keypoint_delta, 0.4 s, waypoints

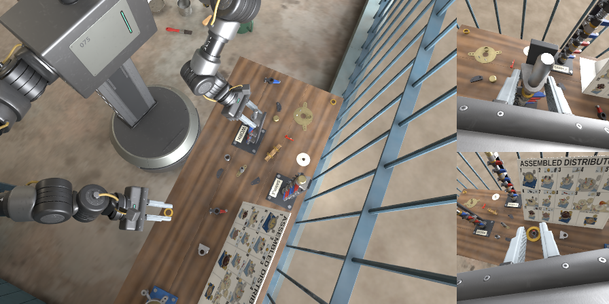R -174 882 58, 76 64 -6, -7 0 -100, 23. L 92 1019 390, 70 63 -33, -42 -1 -91, 41. Base. Camera 2016, 0 97 25, 100 0 0

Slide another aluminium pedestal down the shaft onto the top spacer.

R501501501498499477501499522 L502536500498504506495504498 B500500500
